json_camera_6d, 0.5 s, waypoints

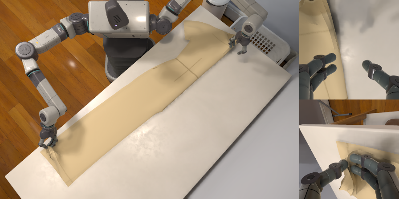R -587 272 1295, -25 81 52, 63 -27 73, 2, tips 0 -10 143, 12 9 144, -12 10 145. L 529 -312 1373, 0 31 95, 53 81 -27, 47, tips 0 33 146, 12 -31 146, -12 -31 147. Camera 1351, 0 -31 -95
{"right": {"position": [-0.587, 0.272, 1.295], "rotation": [-0.735, -0.513, 0.443, 0.628, -0.270, 0.730], "gripper": 0.002, "thumb": [0.000, -0.010, 0.143], "index": [0.012, 0.009, 0.144], "middle": [-0.012, 0.010, 0.145]}, "left": {"position": [0.529, -0.312, 1.373], "rotation": [0.850, -0.501, 0.163, 0.527, 0.807, -0.267], "gripper": 0.047, "thumb": [0.000, 0.033, 0.146], "index": [0.012, -0.031, 0.146], "middle": [-0.012, -0.031, 0.147]}}

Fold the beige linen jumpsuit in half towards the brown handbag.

{"right": {"position": [-0.586, 0.275, 1.298], "rotation": [-0.714, -0.633, 0.299, 0.621, -0.375, 0.689], "gripper": 0.001, "thumb": [0.000, 0.005, 0.135], "index": [0.012, -0.002, 0.140], "middle": [-0.012, -0.001, 0.140]}, "left": {"position": [0.529, -0.312, 1.372], "rotation": [0.849, -0.502, 0.163, 0.528, 0.807, -0.263], "gripper": 0.047, "thumb": [0.000, 0.033, 0.146], "index": [0.012, -0.032, 0.146], "middle": [-0.012, -0.031, 0.147]}}
